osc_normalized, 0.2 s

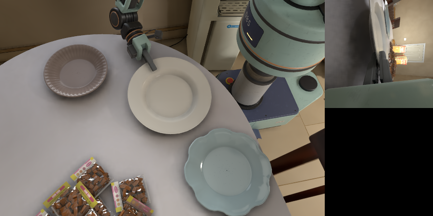R 524 125 30, -33 92 -22, -7 21 97, 4. Camera 612 598 785, -10 -41 -90, -98 19 2

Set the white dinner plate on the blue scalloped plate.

[-0.002, 0.012, 0.014, 0.000, 0.000, 0.000, 1.00]
